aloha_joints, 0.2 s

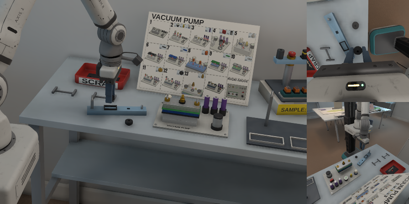R joints 39 27 120 0 32 -124, 412 -287 95, 1 -1 -100, -100 8 -1, 26. Torso joints 480. Base. Camera -1063 -479 863, 89 3 -46, 7 -99 7
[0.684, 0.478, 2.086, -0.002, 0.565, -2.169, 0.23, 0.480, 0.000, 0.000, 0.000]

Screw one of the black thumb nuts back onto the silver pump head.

[0.727, 0.465, 1.984, 0.000, 0.681, -2.267, 0.14, 0.480, 0.000, 0.000, 0.000]
